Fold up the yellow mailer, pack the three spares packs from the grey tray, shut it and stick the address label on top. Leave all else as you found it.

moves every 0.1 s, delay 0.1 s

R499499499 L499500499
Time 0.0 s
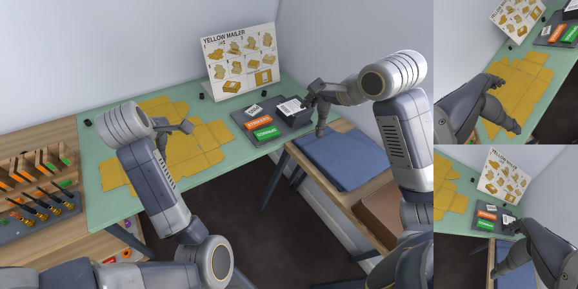C552 R571603351500600500497500600096t515488623i521606624m504606625r487607622l472604602e608602277 L465617337500600500503500400096t515512623i521394624m504394625r487393622l472396602e496616264

B500499504
B501497514
L499499499 B503494528
B504491541
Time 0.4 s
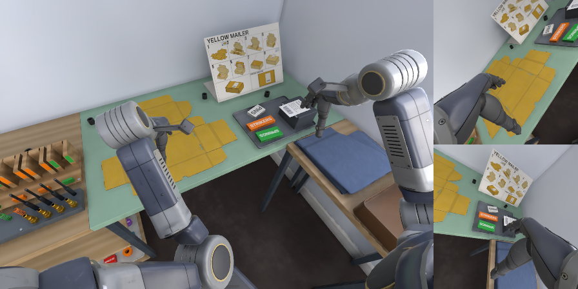C552 R571603351500600500497500600096t515488623i521606624m504606625r487607622l472604602e608602276 L465617337500600500503500400096t515512623i521394624m504394625r487393622l472396602e496616264

B505488553
B506486562
B507485568
B507485571
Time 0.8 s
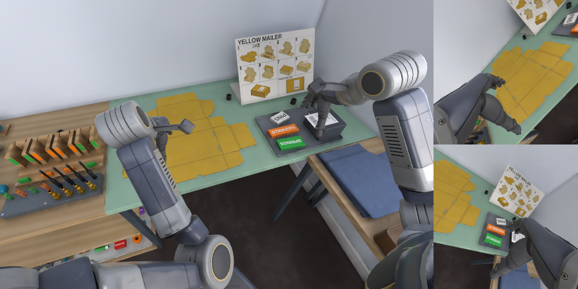C552 R571603351500600500497500600096t515488623i521606624m504606625r487607622l472604602e608602274 L465617337500600500503500400096t515512623i521394624m504394625r487393622l472396602e496616264

B507485572
B507485570
B507486565
B506487558
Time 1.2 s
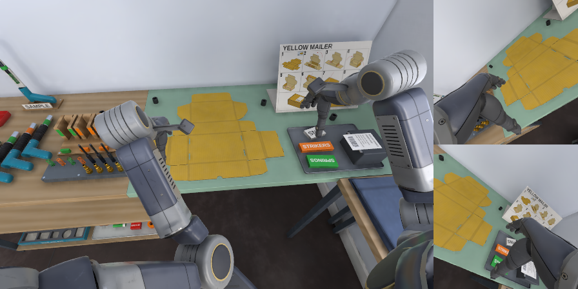C552 R571603351500600500497500600096t515488623i521606624m504606625r487607622l472604602e608602274 L465617337500600500503500400096t515512623i521394624m504394625r487393622l472396602e496616264

B504490548
B503492536
B502495522
B501498509
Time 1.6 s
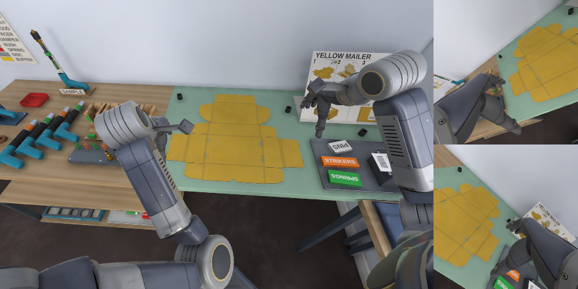C552 R571603351500600500497500600096t515488623i521606624m504606625r487607622l472604602e608602276 L465617337500600500503500400096t515512623i521394624m504394625r487393622l472396602e496616264

hold
hold
R499501499 L499502499 B500500500
R499508499e500508501 L499508499e500508501
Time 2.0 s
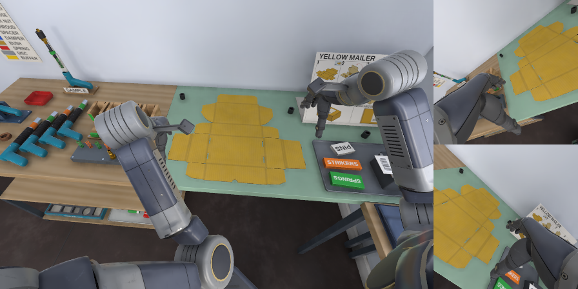C552 R571603351500600500497500600096t515488623i521606624m504606625r487607622l472604602e608602278 L465617337500600500503500400096t515512623i521394624m504394625r487393622l472396602e496616264

R499515499e500515501 L499514499e501515502
R499515499e500516502 L499515499e501516502
R499509499e500510502 L499510499e500510501
hold
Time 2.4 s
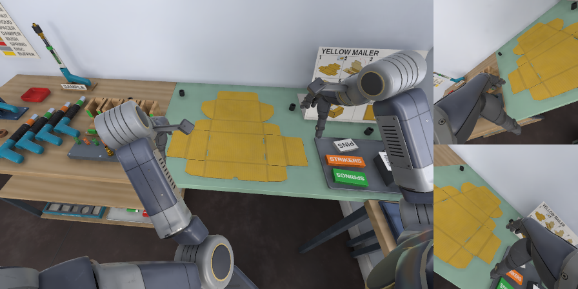C552 R571603351500600500497500600096t515488623i521606624m504606625r487607622l472604602e608602277 L465617337500600500503500400096t515512623i521394624m504394625r487393622l472396602e496616264

R499499499
hold
hold
hold
Rt504502501i500502499
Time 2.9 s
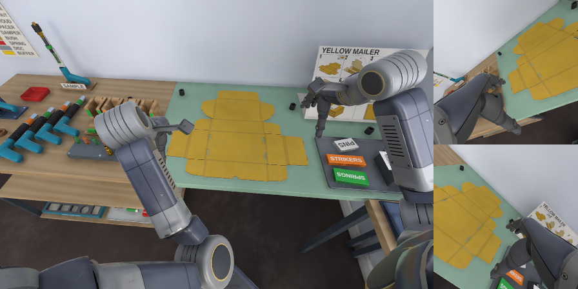C552 R571603351500600500497500600096t515488623i521606624m504606625r487607622l472604602e608602278 L465617337500600500503500400096t515512623i521394624m504394625r487393622l472396602e496616264

Rt531521502i501510496m500507499r500502499
Rt555551491i503526485m500518496r499512496l498504498
Rt553578471i505533477m500531489r497520491l494509493
Rt518587455i505527478m500536480r496532480l490515487
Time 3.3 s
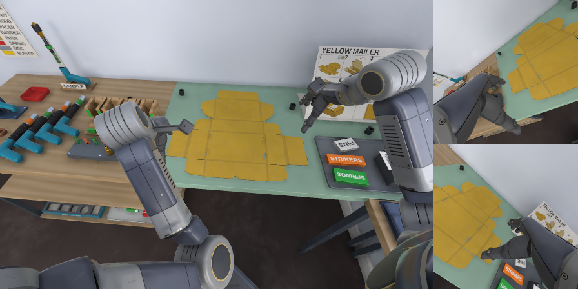C552 R571603351500600500497500600085t561521621i523622616m504620623r487615619l471606601e608602278 L465617337500600500503500400096t515512623i521394624m504394625r487393622l472396602e496616264

Rt488566461i503517483m501523485r496524483l491515485
Ri501507492m501511491r498513488
Rt485513493i500503496m500505495r499504495l497506493
Rt491505498i500501499m500504496r500503496
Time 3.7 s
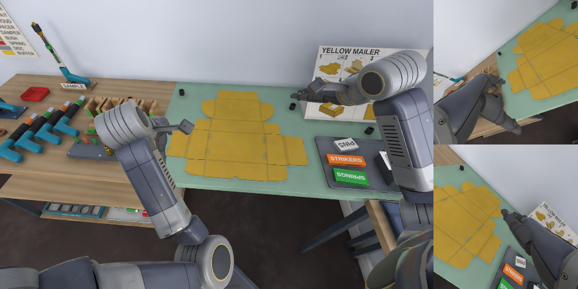C552 R571603351500600500497500600031t562600576i526641600m505650606r483642601l462620589e608602278 L465617337500600500503500400096t515512623i521394624m504394625r487393622l472396602e496616264

Ri500501499m500503497 L500499500
Ri500501498l499502497 L500498501501500500500
Ri500501498 L501496503502500499500e497501503
Rt500501499i500502497 L502493506503500499500e495502505
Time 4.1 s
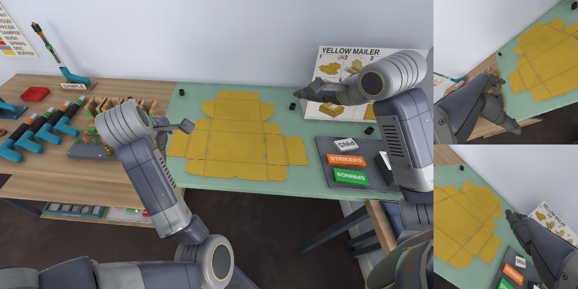C552 R571603351500600500497500600029t555603575i526641600m504653602r483645597l461621588e608602278 L466616337500600501503501400096t515512623i521394624m504394625r487393622l472396602e496616264

L504490510504501499500e494502507
L507487513506502498500e493502509
L509484514507502498500e491502510
L511482516507502498500e489502511
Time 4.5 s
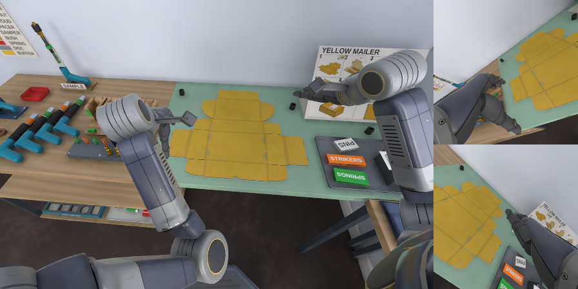C552 R571603351500600500497500600028t555604574i526641601m504653602r483645597l461620588e608602278 L469612343502600508501508400096t515512623i521394624m504394625r487393622l472396602e493617267

L514481518508503498500e487502513
L518480519508505497500e486502514
L522479520508507497500e485501515
L526479521508508498500e484500516
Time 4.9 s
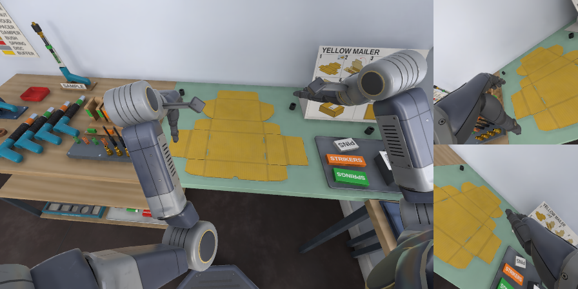C552 R571603351500600500497500600028t555604574i526641601m504653602r483645597l461620588e608602277 L476603352506598519496519402096t515512623i521394624m504394625r487393622l472396602e488618273

L529482520507509498500e482500517
L532485518506510499500e480500518
L533488516504510499500e479499518
L533494514502510499500e477498517
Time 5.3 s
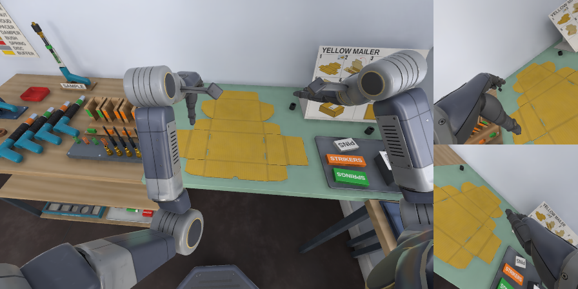C552 R571603351500600500497500600028t555604574i526641601m504653602r483645597l461620588e608602277 L490596361511596526482528406096t515512623i521394624m504394625r487393622l472396602e480618280

L531501512501510500500e475499516
L528509509499509500500e473499515
L525516507496508501500e472498514
L521523506494507502500e471496514
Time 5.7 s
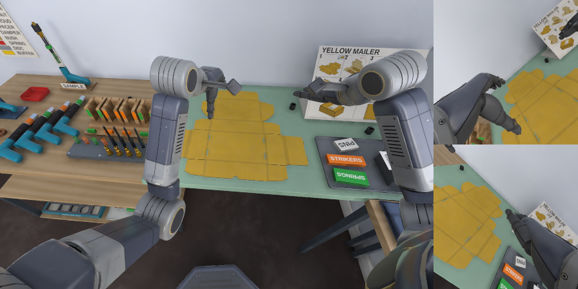C552 R571603351500600500497500600028t555604574i526641601m504653602r483645597l461620588e608602277 L504598366514596523469526409096t515512623i521394624m504394625r487393622l472396602e470617288

L515530505493506502500e471496512
L509536505491505502500e471495511
L504540506489504503500e471492512
L497542509489503504500e472489513
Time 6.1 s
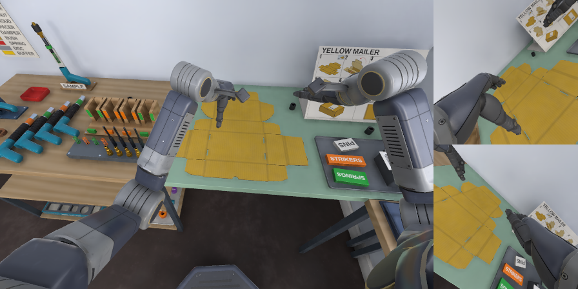C552 R571603351500600500497500600028t555604574i526641601m504653602r483645597l461620588e608602277 L510612368511599510460513409096t515512623i521394624m504394625r487393622l472396602e457615293

L489543514489502504500e472486513
L480541518490500505500e474482514
L472535520491498505500e476480514
L467529521493497504500e479480512
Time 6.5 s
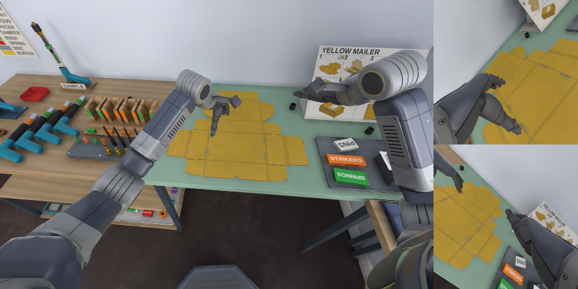C552 R571603351500600500497500600028t555604574i526641601m504653602r483645597l461620588e608602277 L504631375502600493459494409096t515512623i521394624m504394625r487393622l472396602e445609299

L462523522495496503500e481480510
L460518521496495503500e483481509
L459515519497494503500e485483507
L459511517498493503500e487484506
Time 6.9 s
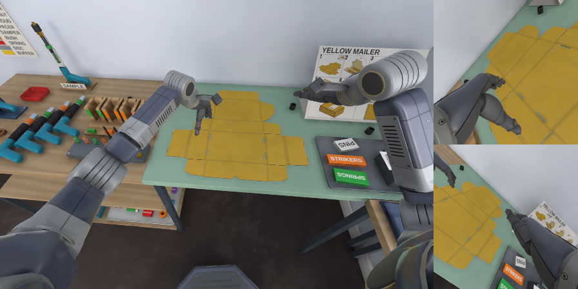C552 R571603351500600500497500600028t555604574i526641601m504653602r483645597l461620588e608602277 L488641384498599484465484408096t515512623i521394624m504394625r487393622l472396602e437600304

L462508514499493502500e488486504
L467506511499494502500e491488503
L472503509500495502500e494490503
L479502506500497501500e496493502
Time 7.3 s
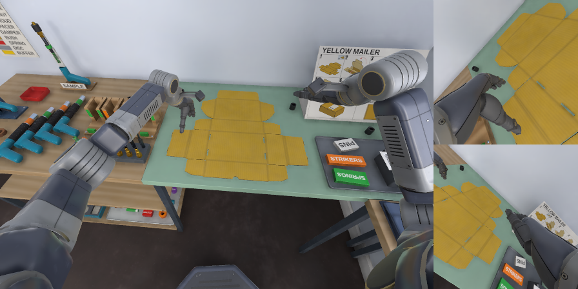C552 R571603351500600500497500600028t555604574i526641601m504653602r483645597l461620588e608602277 L472645391496598481475481405096t515512623i521394624m504394625r487393622l472396602e431594306

L486501503500498501500e498495502
L493500501
hold
hold
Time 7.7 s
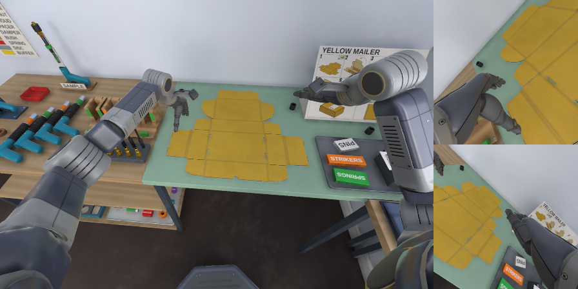C552 R571603351500600500497500600028t555604574i526641601m504653602r483645597l461620588e608602277 L467646392495598481478481404096t515512623i521394624m504394625r487393622l472396602e429592306

hold
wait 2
L499499497
hold
L499499498
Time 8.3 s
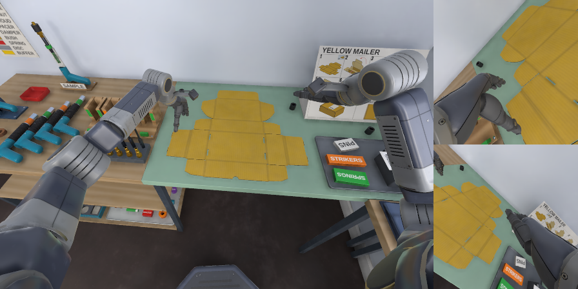C552 R571603351500600500497500600028t555604574i526641601m504653602r483645597l461620588e608602277 L467646392495598481478481404096t515512623i521394624m504394625r487393622l472396602e429592306

hold
hold
R511523509491496504500 Lt500492501i500508501m500508500r500508500l500506503
R522546520482493508500 Lt500489501i500512501m500512500r500512500l500509505
R524555524481492509500 Lt500493501i500509501m500512500r500512500
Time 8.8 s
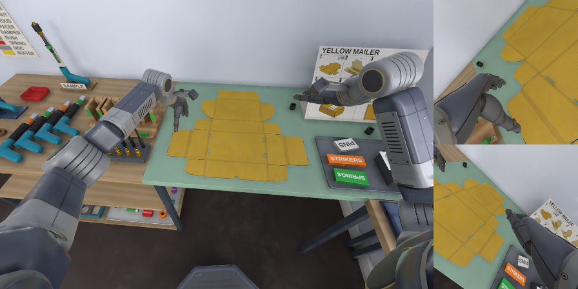C552 R574610353496599490493510599028t555604574i526641601m505653602r483645597l461620588e608603277 L467645392495598481478481404093t515507624i521400625m504399625r488398622l472399604e429592306

R521554523484493508500 Lt500495500i500504500m500505500r500505500l501505502
R514548518490496505500 Lt500496500m500501500r500503500
R507542514495498503500e492502507 Lt500485501i500507500m500502500
R503540513e492504505 Lt500497500i500501500m500501500
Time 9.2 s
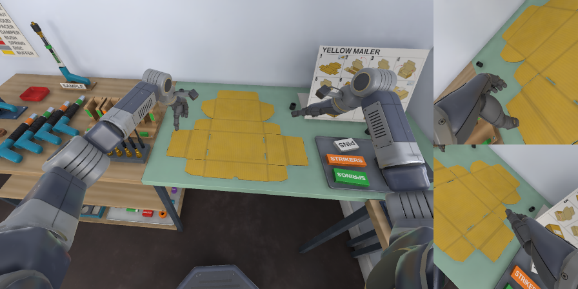C552 R582632361487594469482529594028t555604574i526641601m505653602r483645597l461620588e604604281 L467646392495598481478481404077t515499624i521407626m504406625r488407622l473406607e429592306

R501537512e491507504 Lt500487500i500506500m500506500
R500523507 Lt500505499i500498500m500501500l500502501
hold
R499499499 Lm500498500l500501501
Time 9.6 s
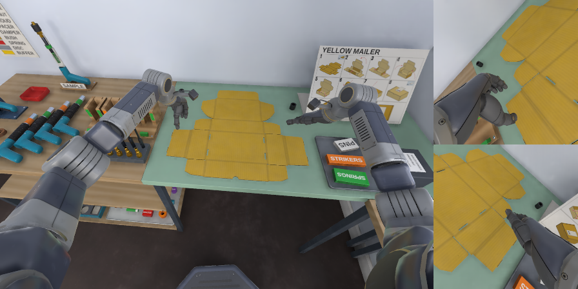C552 R583645366487594468482530594028t555604574i526641601m504653602r483645597l461620588e601606282 L467646392495598481478481404067t515492625i521410626m504410625r488407622l473407608e429592306

Ll500499500
hold
hold
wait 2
R499498498
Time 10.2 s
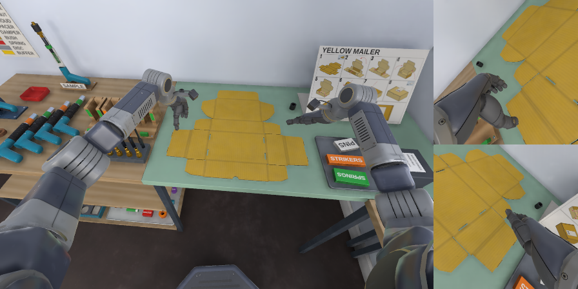C552 R583645366487594468482529594028t555604574i526641601m505653602r483645597l461620588e601606282 L467645392495598481478481404074t515498624i521408626m504409625r488407622l473407608e429592306

hold
R499498499
hold
R499499499
R499501499 L500501498
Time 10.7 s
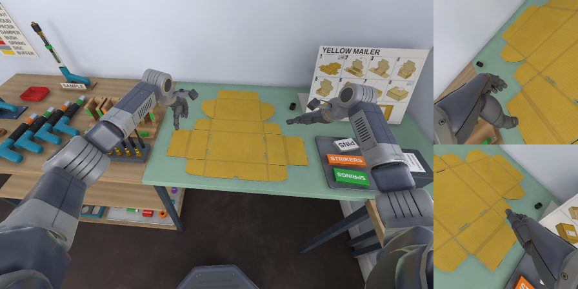C552 R582645366487594468482529594028t555604574i526641601m505653602r483645597l461620588e601606282 L467645392495598481478481404074t515498624i521408626m504409625r488407622l473407608e429592306

R500510497 L500510498
R501519496 L501519497
R501524496 L501524497
R501523496 L501523497
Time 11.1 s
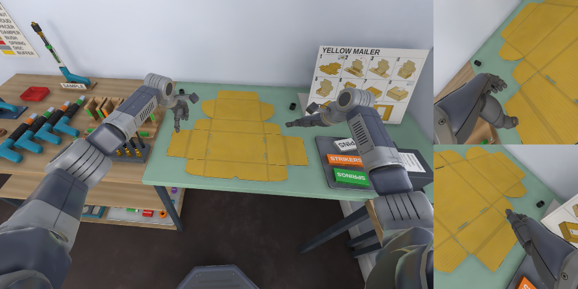C552 R583649365487594468482529594028t555604574i526641601m504653602r483645597l461620588e600608281 L467650392495598481478481404074t515498624i521408626m504409625r488407622l473407608e430594305

R500517496 L500518497
R499511496 L500510497
R499504496 L499504495
R499501494 L499501494
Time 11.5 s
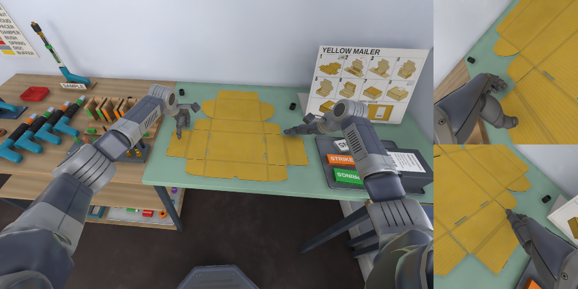C552 R583657364487594468482529594028t555604574i526641601m505653602r483645597l461620588e598611279 L468658391495598481478481404074t515498624i521408626m504409625r488407622l473407608e431597304

R499499493 L499501493
R499499493 L498501492
R499499492 L498501490i500502500
R498499490 L498501488
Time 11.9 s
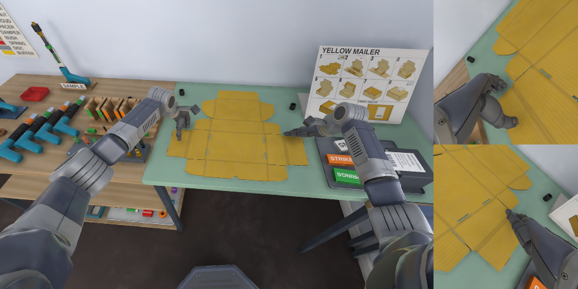C552 R583658362487594468482529594028t555604574i526641601m505653602r483645597l461620588e598613277 L468658389496598482478481404075t515498624i521407626m504408625r488407622l473407608e429599303

R495499482e502506486 L495501481
R493499474 L492500473
R492499472 L491500470e479512482
R492499473 L492500471e481510483
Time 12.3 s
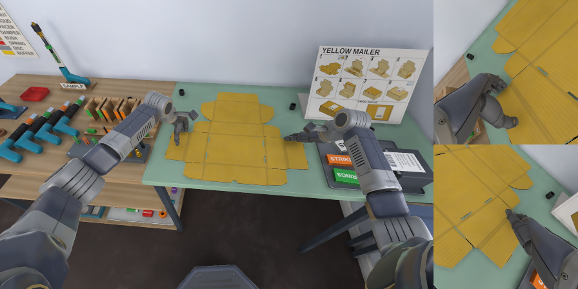C552 R581658354487594468482529594028t555604574i526641601m504654601r483645597l461620588e599617270 L466658381495598482478482404075t515498624i521408625m504408625r488407622l473407608e423604297

R492499473 L492500471
R492499472 L492500470i501502500
R492500471 L491500469
R492500470m500499501 L491500469
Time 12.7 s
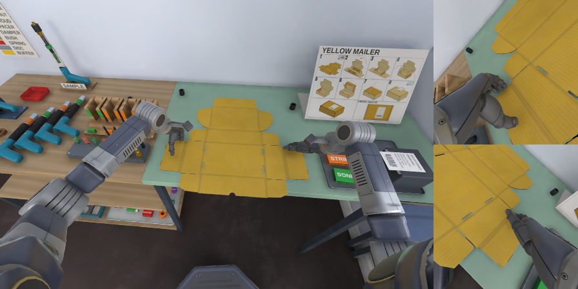C552 R578658343487594469482529594028t555604574i526641601m504654601r483645597l461620588e596623260 L463658369496598482478482404074t515498624i521408625m504408625r488407622l473407608e415609288

R492500471e490510478 L492500470
R492500472m500499502 L492500472i499500500
R493500474 L493500474e491508480
R494500477m500498502 L494500477e492506482
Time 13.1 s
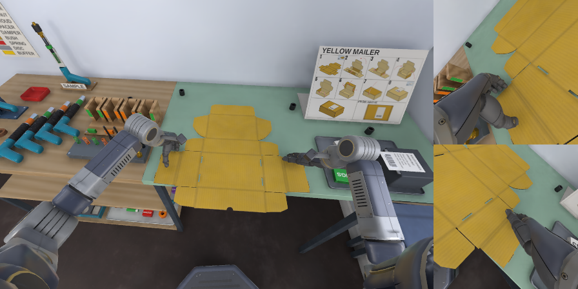C552 R574658330487594469482529594028t555604574i526641601m504654601r483645597l461620588e591628250 L459658357496598482478481404074t515498624i522409625m504408625r488407622l473407608e410615278

R494500481m500497503 L494500481
R496500485 L495500484
R497500489 L497501489i500499500
R498499494 L498500494i500499500
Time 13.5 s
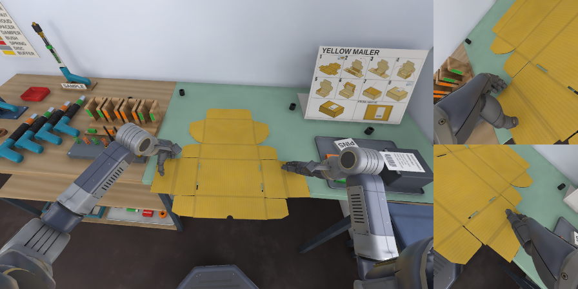C552 R572658322487594469482529594028t555604574i526641601m504654602r483645597l461620588e584632243 L457658348496598482478481404074t515498624i521409625m504408625r488407622l473407608e407618270

R499494499 L499495499i500501500
R500488504 L501488503i500501500
R502478509501498500500m500500499 L505478501
R503474513504496501500m500501499 L511474496501501499500
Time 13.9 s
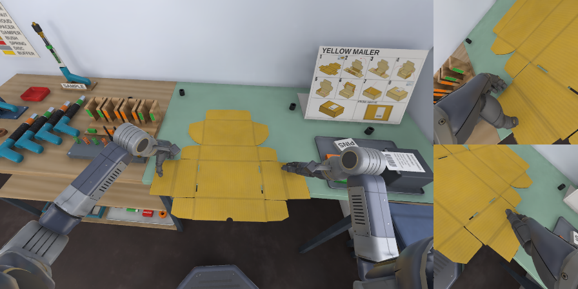C552 R571655322487594468482529594027t555604574i526641601m504652603r483645597l461620588e585631244 L456656348495598481478481404074t515498624i521409625m504408625r488407622l473407608e407617271

R507487521510489504500 L526483488504503499500e503500504
R511505531516481506500 L541496481506505498500e509507500
R514516536520477507500 L549502478506505498500e514512499
R515520538522475508500 L550504478506505498500e517512500
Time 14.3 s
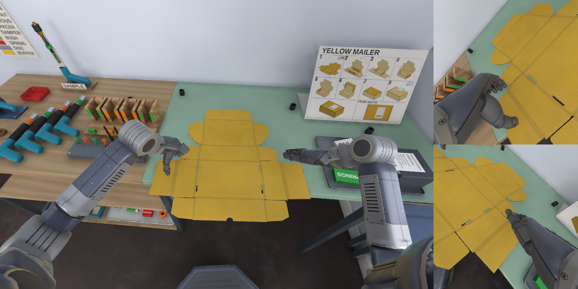C552 R575650332487597479465515592028t555604574i526641601m504653602r483645597l461620588e592628249 L467649343496599487474486405074t515498624i521409625m504408625r488407622l473407608e409618272

R516521539523475508500 L550504477506506498500e519511500
R516521538523476508500 L549504477506506498500e519510501
R515519534521479507500 L544504479505505498500e518508503
R513516530518482506500 L537503482505504498500e516507504
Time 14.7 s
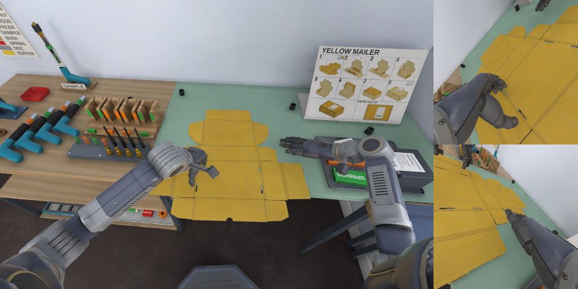C552 R581659350478597505433481572028t555604574i526641601m504653602r483645597l461620588e596624257 L489651334498600496465496406074t515498624i521409625m504408625r488407622l473407608e416623272

R509513525516484504500 L530503486504503498500e514505503
R504507514510491502500 L517502491502502499500
R501502503
hold
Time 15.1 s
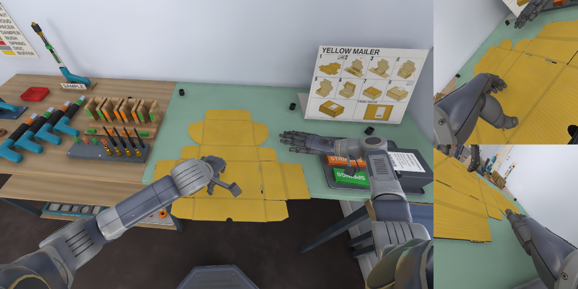C552 R584665361468593520421462549028t555604574i526641601m504653602r483645597l461620588e598617270 L502652328500600501461501408074t515498624i521409625m504408625r488407622l473407608e422625273

L499499499
hold
hold
hold
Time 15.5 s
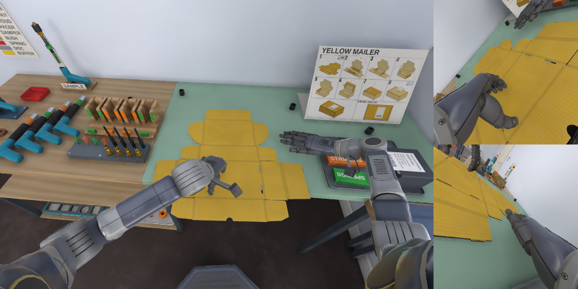C552 R585665361468593520421462549028t555604574i526641601m504653602r483645597l461620588e598617270 L502652328501600501461501408074t515498624i521409625m504408625r488407622l473407608e422625274

hold
L498500500
hold
hold
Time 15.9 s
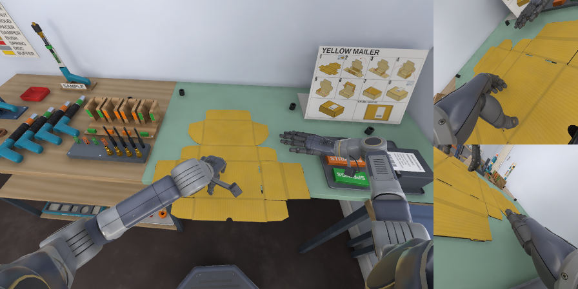C552 R585665361468593520421463549028t555604574i526641601m504653602r483645597l461620588e598617270 L502653328500600501461501408074t515498624i521409625m504408625r488407622l473407608e422625273

R499498498499501500500 L496499501
R495492489493507497500 L482497509498497500500
R491485480486514494500 L468495517496495501500
R488480475482519493500 L459493521495494502500
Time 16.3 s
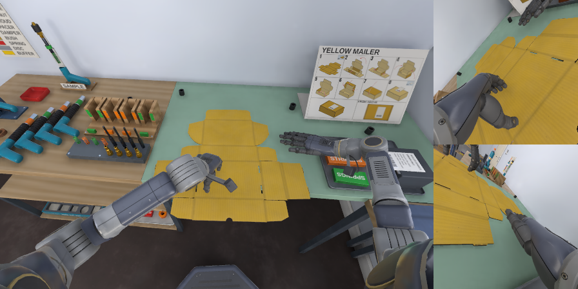C552 R584663358473595515424469558028t555604574i526641601m504653602r483645597l461620588e598619267 L497652331500600499464499407074t515498624i521409625m504408625r488407622l473407608e420624273

R486478472480522493500 L453493525494494502500e481487505
R485477470479524493500 L449493528494493501500e480485507
R486477470478524492500 L448492529494492502500e483485507
R487477470478524492500 L449492528493493502500e486484509
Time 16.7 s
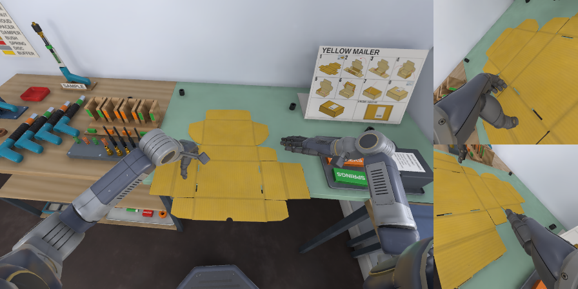C552 R579654345485599492447498585028t555604574i526641601m504653602r483645597l461620588e597623255 L476649343498599490473490404074t515498624i521409625m504408625r488407622l473407608e413619275

R487477470478524492500 L449492528493493502500e486482510
R490482476482520494500 L459494522495494502500e489486509
R495491488490510497500 L480497510
hold
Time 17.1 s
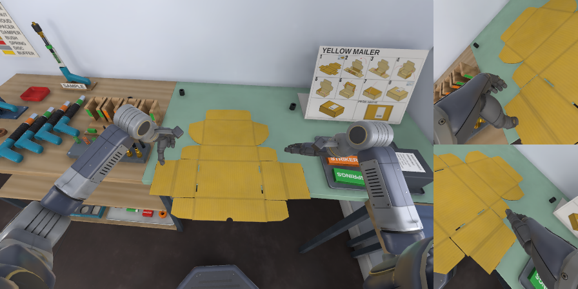C552 R574645333489594469477528593028t555604574i526641601m504653602r483645597l461620588e600621255 L458646353497598481483481403074t515498624i521409625m504408625r488407622l473407608e408612278

R500499499 L501499499
hold
hold
hold
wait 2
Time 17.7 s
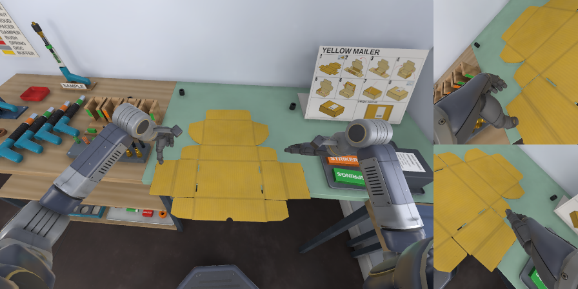C552 R574645333489594468477529593028t555604574i526641601m504653602r483645597l461620588e600621256 L457646353496598481483481403074t515498624i521409625m504408625r488407622l473407608e407612279

L500500498
hold
L500500499
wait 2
R500510498 L500509498
R500521497 L500520496
